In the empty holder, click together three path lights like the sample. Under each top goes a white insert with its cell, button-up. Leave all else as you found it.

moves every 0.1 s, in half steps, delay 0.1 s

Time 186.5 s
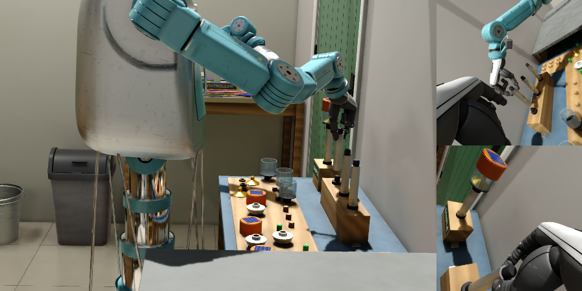C516 R589613689498600498575503566008t516530624i516561625m507545562e536567611 L545591737517597480439526575072t515512623i515395624m506456574e461580778

R500510498
hold
hold
hold
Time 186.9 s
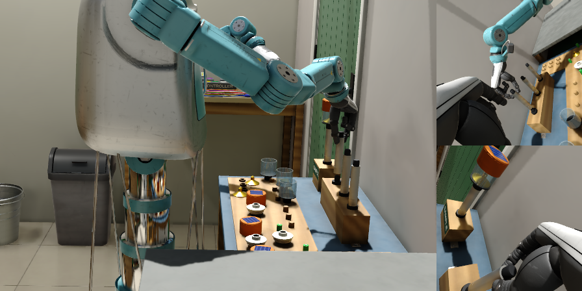C516 R590615689498600498575502566008t516530624i516561625m507545562e535568611 L545591737517597480439526575072t515512623i515395624m506456574e461580778

hold
R500506500500500498500
R500510500
R500512500
R500512500
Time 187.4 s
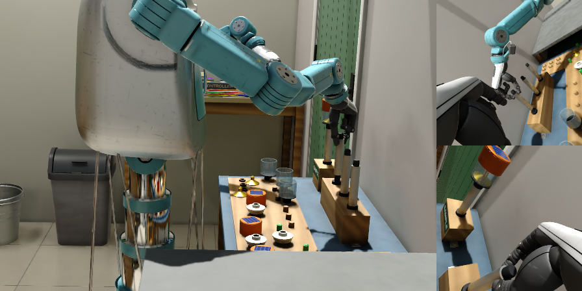C516 R590617689499600498575502566008t516530624i516561625m507545562e535568611 L545591737517597480439526575072t515512623i515395624m506456574e461580778

R500512500
R500510500
Re502496496
hold
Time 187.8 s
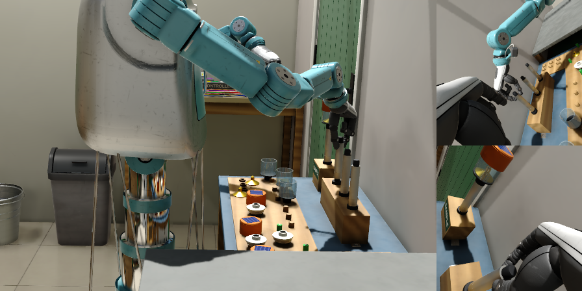C516 R590619689499600498575502566008t516530624i516561625m507545562e534569612 L545591737517597480439526575072t515512623i515395624m506456574e461580778

hold
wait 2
R500508500t502516496i502486496m500500501
R500514500t503524491i503478491
R498518498t503527489i504475489
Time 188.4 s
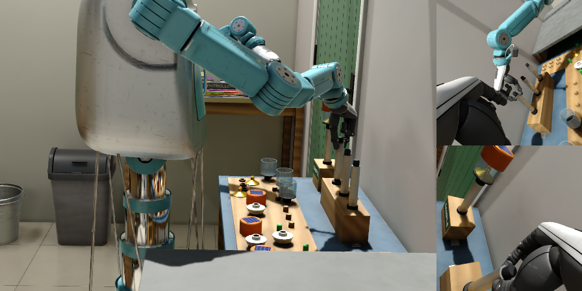C516 R590619689499600498575502566008t516530624i516561625m507545562e534569611 L545591737517597480439526575072t515512623i515395624m506456574e461580778

R498520498t503527489i505473488
R498524496
R498530494t503526490
R498536494m500500499
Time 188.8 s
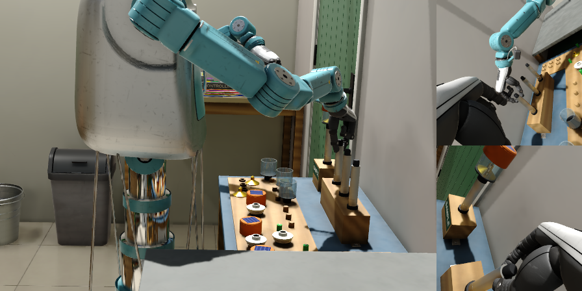C516 R590621689500600499575500566007t516531624i517561625m507545563e534570612 L545591737517597480439526575072t515512623i515395624m506456574e461580778

R498530494
R498522496
hold
hold
